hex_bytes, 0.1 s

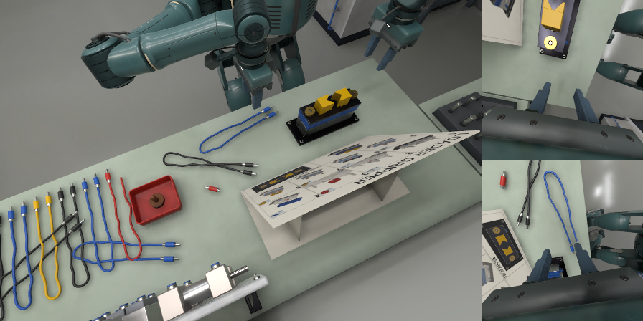R 9 505 405, 0 100 0, -40 1 91, 45. L 344 507 522, 0 100 0, -40 0 92, 45. Base. Camera 667, -3 91 41, 100 4 0

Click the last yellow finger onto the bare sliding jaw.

80080080080080080096972F8527F4800800800969800800800
